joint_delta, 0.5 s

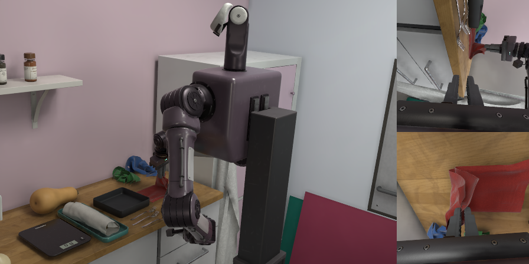R joints 15 12 -32 85 33 -86 -3, 542 -193 963, 24 -24 -94, 4 97 -24, 6. L joints -26 25 -60 89 31 24 -82, 251 -26 912, 80 -57 -21, 17 -12 98, 14. Torso joints 932. Base. Camera -739 1156 1708, 60 -75 -27, -77 -64 6

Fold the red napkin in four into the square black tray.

R564514363456540474572499 B500500500
